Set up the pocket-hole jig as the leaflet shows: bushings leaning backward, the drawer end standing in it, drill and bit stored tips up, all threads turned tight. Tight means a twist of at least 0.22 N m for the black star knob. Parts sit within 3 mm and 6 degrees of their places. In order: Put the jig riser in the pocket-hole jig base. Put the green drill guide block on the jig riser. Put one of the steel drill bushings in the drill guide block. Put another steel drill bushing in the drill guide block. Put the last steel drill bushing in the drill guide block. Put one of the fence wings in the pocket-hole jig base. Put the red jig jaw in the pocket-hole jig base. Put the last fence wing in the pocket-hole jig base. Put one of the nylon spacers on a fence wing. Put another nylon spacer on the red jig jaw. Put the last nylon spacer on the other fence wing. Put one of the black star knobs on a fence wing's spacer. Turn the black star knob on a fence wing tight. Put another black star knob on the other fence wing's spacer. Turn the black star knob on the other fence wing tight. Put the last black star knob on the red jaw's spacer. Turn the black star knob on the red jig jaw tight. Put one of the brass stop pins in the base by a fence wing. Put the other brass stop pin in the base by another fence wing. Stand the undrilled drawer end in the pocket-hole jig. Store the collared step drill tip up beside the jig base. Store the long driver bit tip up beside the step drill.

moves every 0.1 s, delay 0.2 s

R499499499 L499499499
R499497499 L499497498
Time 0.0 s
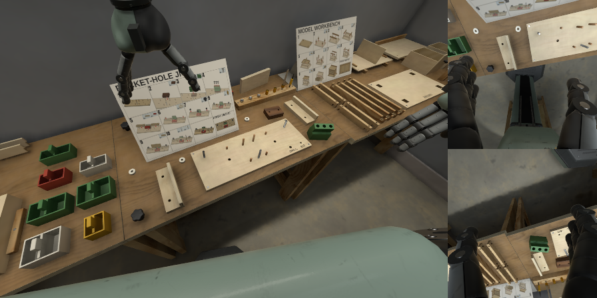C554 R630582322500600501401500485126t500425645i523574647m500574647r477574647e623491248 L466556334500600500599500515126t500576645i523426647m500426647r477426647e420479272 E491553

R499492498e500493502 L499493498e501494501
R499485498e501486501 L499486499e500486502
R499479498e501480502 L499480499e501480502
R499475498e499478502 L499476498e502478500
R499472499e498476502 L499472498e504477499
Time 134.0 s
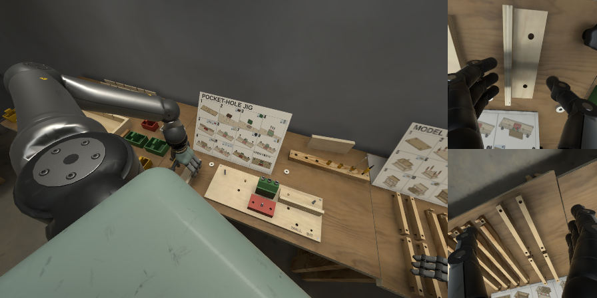C553 R660652245500600500426500567126t500425645i523574647m500574647r477574647e634545185 L459665349499600500407500538069t500544645i523457647m500458647r477458647e399554335 E542553

hold
L499507497
L498515496
L498520497
L499522498
L500522499
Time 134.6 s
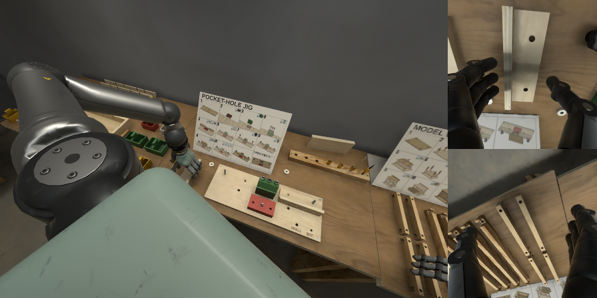C553 R660652245500600500426500567126t500425645i523574647m500574647r477574647e634545185 L459668348499600500407499538069t500544645i523457647m500458647r477458647e400554336 E542553

L500518499
L499510499
hold
hold
hold
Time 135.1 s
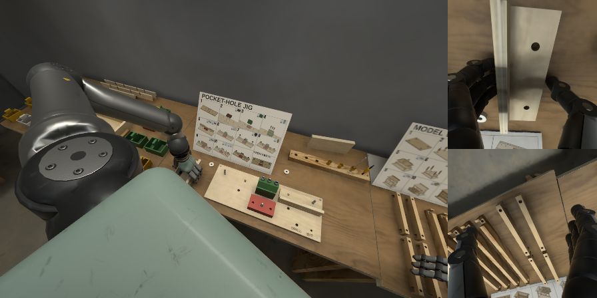C553 R660652245500600500426500567126t500425645i523574647m500574647r477574647e634545185 L459679348499600500407499538069t500544645i523457647m500458647r477458647e404557340 E542553

Lt500498500i500502500m500502500r500502500
Lt500495500i500505500m500505500r500505500
hold
Lt500495500i500505500m500505500r500505500
Lt500495500i500505500m500505500r500505500
Lt500495500i500505500m500505500r500505500
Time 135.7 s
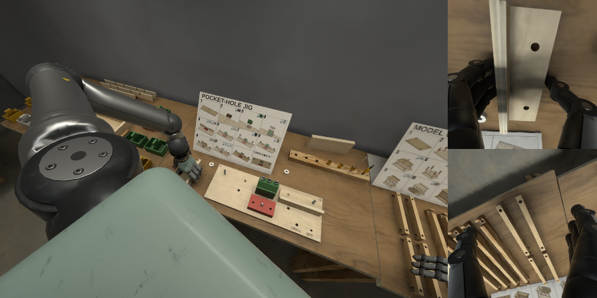C553 R660652245500600500426500567126t500425645i523574647m500574647r477574647e634545185 L459678348499600500407499538063t500541645i523460647m500461647r477461647e404557340 E542553

Lt500499500i500505500m500505500r500505500
Lt500496500i500502500m500502500r500502500
Lt500487497i500505499m500505499r500505499
Lt500478495i500509498m500509498r500509498
Lt500476494i500510498m500511498r500511498
Lt500476494i500512498m500512498r500512498
hold
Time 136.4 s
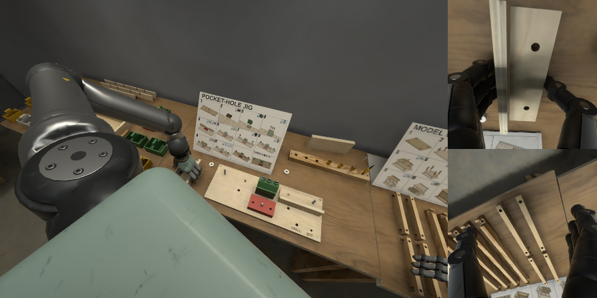C553 R660652245500600500426500567126t500425645i523574647m500574647r477574647e634545185 L459679348499600500407499538055t500537645i523465646m500465647r477465647e404557340 E542553

L500499499m500513498
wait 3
L501490499500502499500
L503482500500506499500
L510481502501511500500
L517483503500516501500
L522485505500518501500
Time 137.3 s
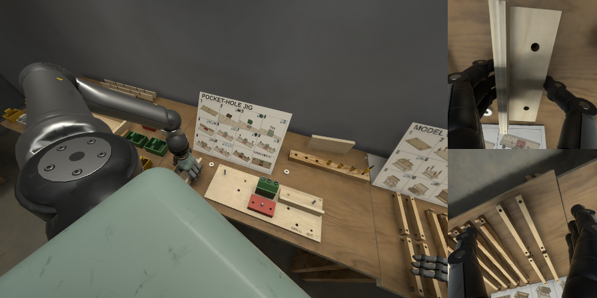C553 R660652245500600500426500567126t500425645i523574647m500574647r477574647e634545185 L460674348500600500410500543054t500537645i523465646m500465647r477465647e402556338 E542553

L523487504500519500500
L523488504500519500500
L523488504500519500500
L523488504500518500500
L523488504500518500500
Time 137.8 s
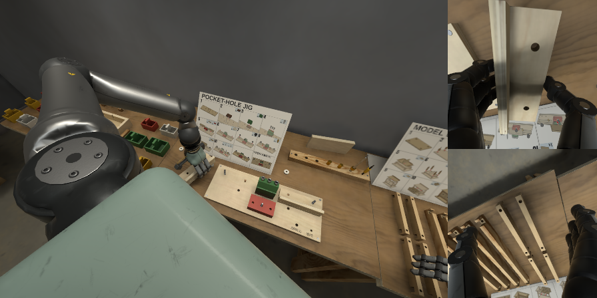C553 R660652245500600500426500567126t500425645i523574647m500574647r477574647e634545185 L472667351500600500430500572054t500537645i523465646m500465647r477465647e409556344 E542553

L524488504500518500500
L524489503501518500500
L524490502501519500500e523495513
L524491500500518500500e525493513
L524492498500518500500e526497511
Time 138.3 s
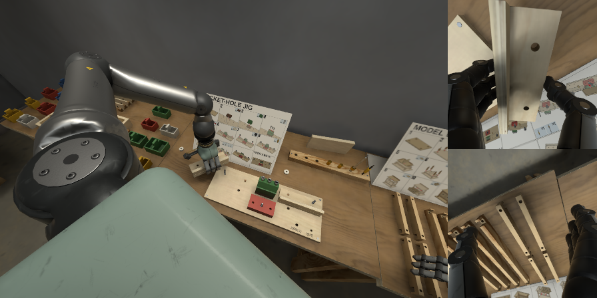C553 R660652245500600500426500567126t500425645i523574647m500574647r477574647e634545185 L485661353500600500459500591054t500537645i523465646m500465647r477465647e419555350 E542553

L524494494500519500500e525500510
L523497490500519500500e527498510
L523497488500518500500e527499509
L523496486500518500500e526499508
L521497485500518500500
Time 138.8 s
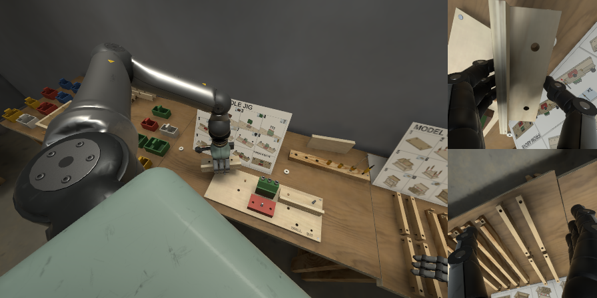C553 R660652245500600500426500567126t500425645i523574647m500574647r477574647e634545184 L499658351500600500494500600054t500537645i523465646m500465647r477465647e432553356 E542553

L521497485500518499500
L520498485500518500500
L517503487500516500500
L513508490500513500500
L506506494500508499500
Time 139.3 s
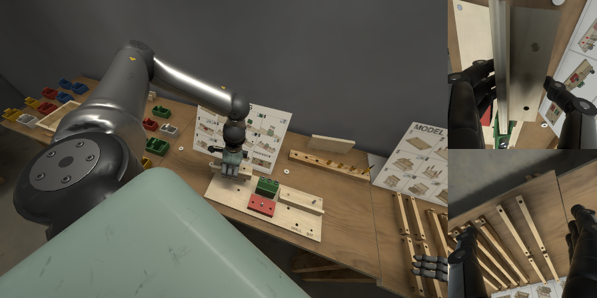C553 R660652245500600500426500567126t500425645i523574647m500574647r477574647e634545184 L510657343500600500528500596054t500537645i523465646m500465647r477465647e446553359 E542553

hold
L498499500
hold
hold
hold
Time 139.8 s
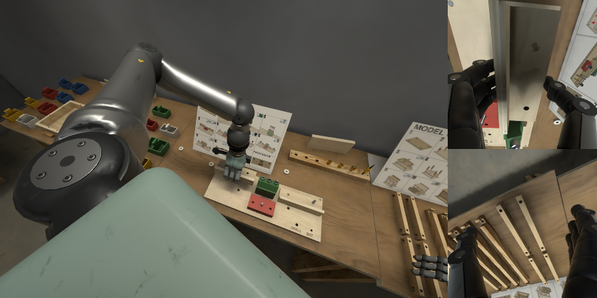C553 R660652245500600500426500567126t500425645i523574647m500574647r477574647e634545184 L513660341501600500537500593054t500537645i523465646m500465647r477465647e450554360 E542553

hold
L499499500
hold
L499499500
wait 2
L499500499500500501500
L498502499
L498503499
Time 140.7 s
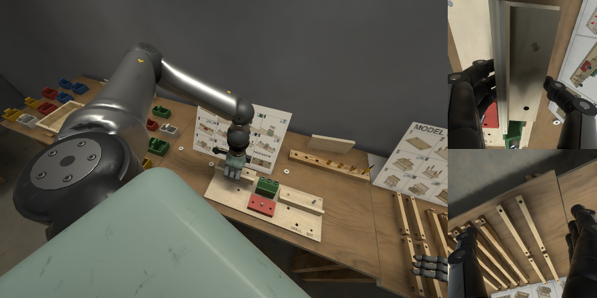C553 R660652245500600500426500567126t500425645i523574647m500574647r477574647e634545184 L513660342500600500537500593054t500537645i523465646m500465647r477465647e450554360 E542553

L498504499
L498504499499500501500
L497503499
L498503499
L499504499
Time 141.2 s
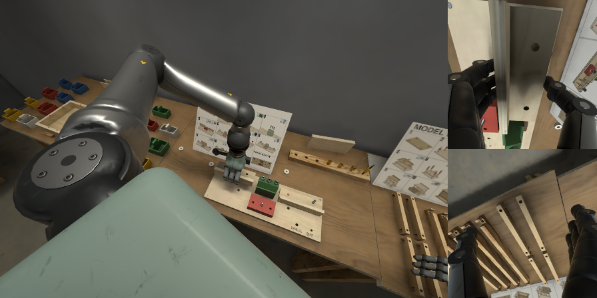C553 R660652245500600500426500567126t500425645i523574647m500574647r477574647e634545184 L512662341499600499537501593054t500537645i523465646m500465647r477465647e451555360 E542553

L499504499
L499504499
L499504499
L499504500
L499504500
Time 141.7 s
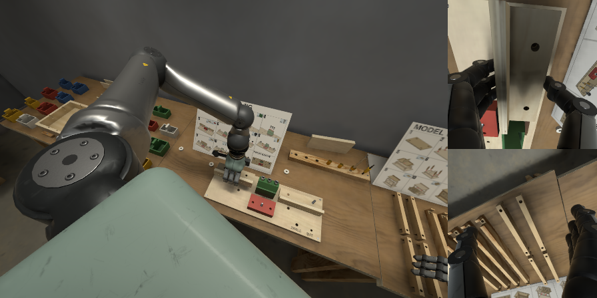C553 R660652245500600500426500567126t500425645i523574647m500574647r477574647e634545184 L512665341499600499537501593054t500537645i523465646m500465647r477465647e452557360 E542553

L499503499
L499503499
L499504500
L499504500
L499504499
